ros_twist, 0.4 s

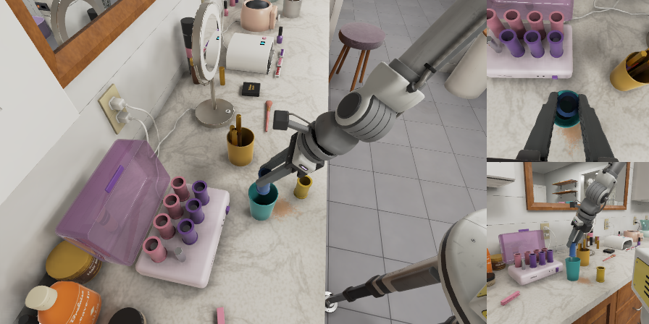R 463 288 1029, 41 36 -84, 66 -75 0, 27. Camera 223 501 1484, 51 -34 -79, -54 -84 1

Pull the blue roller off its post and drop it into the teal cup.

twist: {linear: {x: -0.001, y: 0.000, z: -0.091}, angular: {x: 0.00, y: 0.00, z: 0.00}}
gripper: {position: 0.000}
